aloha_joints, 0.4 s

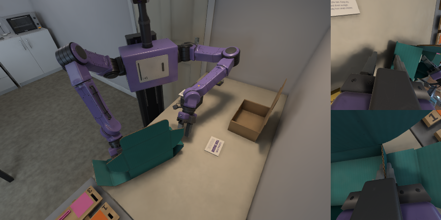R joints 137 25 2 113 11 11 -47, 561 -290 29, 56 10 -82, 17 -99 0, 8. L joints 99 39 68 114 -101 -51 116, 511 25 63, 41 -40 -82, 14 -86 49, 49. Torso joints 691. Base. Camera 976 -211 725, -70 22 -68, 35 94 -6
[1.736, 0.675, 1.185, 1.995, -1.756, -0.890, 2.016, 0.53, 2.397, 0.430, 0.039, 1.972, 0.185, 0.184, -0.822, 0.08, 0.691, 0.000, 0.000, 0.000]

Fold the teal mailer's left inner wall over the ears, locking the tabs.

[1.737, 0.532, 1.223, 1.994, -2.000, -1.022, 2.390, 0.53, 2.388, 0.445, 0.048, 1.972, 0.166, 0.193, -0.834, 0.00, 0.690, 0.000, 0.000, 0.000]
